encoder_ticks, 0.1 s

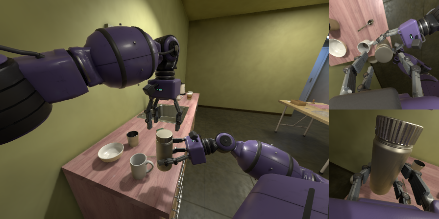R joints -8 63 31 127 119 -41 129, 466 -269 1074, 61 73 -29, 77 -64 1, 66. L joints 138 12 -66 63 -74 103 -154, 463 -274 1223, 0 0 -100, -85 -52 0, 87. Torso joints 452. Camera 167 -55 1421, 75 -55 -36, -59 -80 0
1961,2763,2405,3494,3405,1577,3516,66,3619,2183,1293,2762,1206,3223,298,87,452

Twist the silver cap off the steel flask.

1961,2764,2406,3494,3405,1577,3516,57,3603,2185,1287,2786,1198,3209,310,87,452
